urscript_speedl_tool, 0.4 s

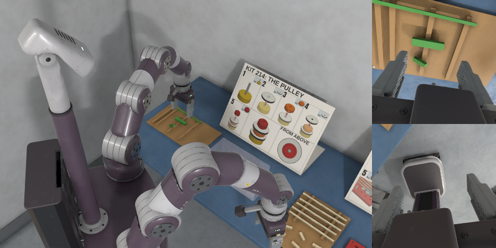R 227 1086 638, 0 100 0, 23 0 -97, 94. L -23 1226 1329, 0 100 -2, 76 -1 -65, 76. Base. Camera 1319, 0 70 71, 100 0 0

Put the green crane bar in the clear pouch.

speedl(in_tool([0.000, 0.000, 0.000, 0.00, 0.00, 0.00]), a=5) # right
rq_move(0) # right
speedl(in_tool([0.008, -0.024, 0.050, 0.00, 0.00, 0.00]), a=5) # left
rq_move(49) # left
set_base([0.000, 0.000, 0.000])
